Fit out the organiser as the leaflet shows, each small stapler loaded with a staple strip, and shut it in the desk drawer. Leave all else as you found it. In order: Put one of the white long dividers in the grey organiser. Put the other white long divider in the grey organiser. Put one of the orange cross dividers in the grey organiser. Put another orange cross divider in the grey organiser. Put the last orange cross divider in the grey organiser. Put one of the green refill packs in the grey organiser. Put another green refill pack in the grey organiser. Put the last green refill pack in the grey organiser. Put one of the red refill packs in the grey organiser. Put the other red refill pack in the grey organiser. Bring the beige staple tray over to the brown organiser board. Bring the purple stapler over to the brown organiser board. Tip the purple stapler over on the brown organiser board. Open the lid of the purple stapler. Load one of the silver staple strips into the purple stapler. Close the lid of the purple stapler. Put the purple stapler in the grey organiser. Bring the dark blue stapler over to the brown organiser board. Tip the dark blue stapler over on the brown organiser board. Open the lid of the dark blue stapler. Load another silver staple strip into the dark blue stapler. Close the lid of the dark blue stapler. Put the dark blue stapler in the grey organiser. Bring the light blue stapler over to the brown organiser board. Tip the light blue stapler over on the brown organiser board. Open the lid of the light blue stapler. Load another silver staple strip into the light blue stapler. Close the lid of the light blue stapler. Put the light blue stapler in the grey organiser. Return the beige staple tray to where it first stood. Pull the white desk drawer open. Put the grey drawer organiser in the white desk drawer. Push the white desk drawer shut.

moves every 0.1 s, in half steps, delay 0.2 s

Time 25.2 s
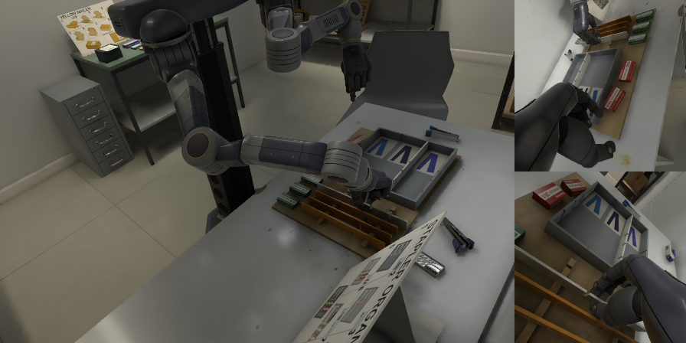C537 R540651405500600500569500573000t515539624i524554626m506554625r490540564l479539558e454603412 L553626502500600500497500600024t515480624i515425626m506457575r490460566l479461560e503575477

R500472502i498493497m500494497r500500497l501500498
R502452506498502500500r500500497l500500498
R504438512498508500500r500500497l500500498
R508456522500520500500e488490490
R512482530500532500500i499495498r500501498l500501498
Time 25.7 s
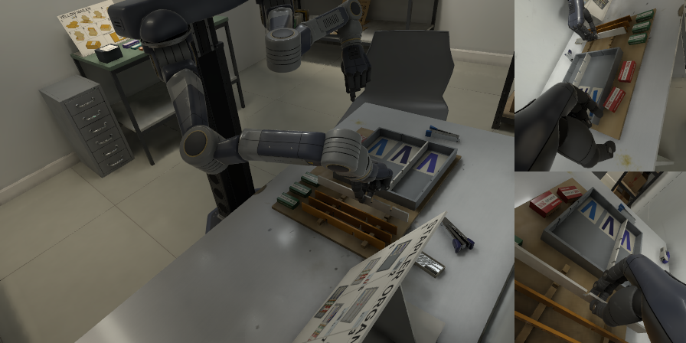C537 R541641406500600499571500571000t515539624i523553625m506553625r490540559l479539554e453600410 L553626502500600500497500600024t515480624i515425626m506457575r490460566l479461560e503575477

R514496536500536500500
R516498536500538500500
R518498536500538500500i499494498r499501499l500501499
R516498538500538500500
R516498538500538498500
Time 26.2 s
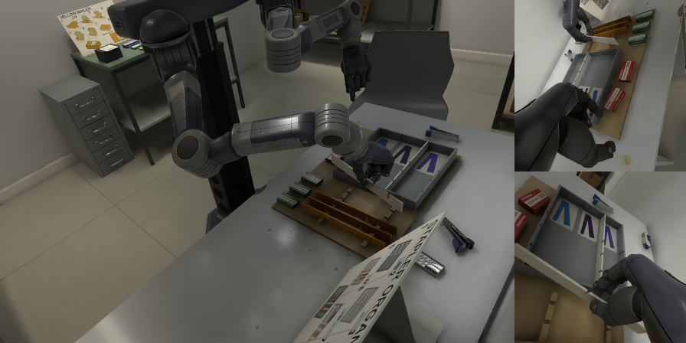C537 R545639414500600499590501543000t515539624i524554625m506553625r490541557l479541552e448603410 L553626502500600500497500600024t515480624i515425626m506457575r490460566l479461560e503575477

R516498538498538498500r500501499l500501499
R516498536498538500500e508500502
R516498538500538500500e514498504
R516498538500538500500e520502508
R516498538500538500500e526504510
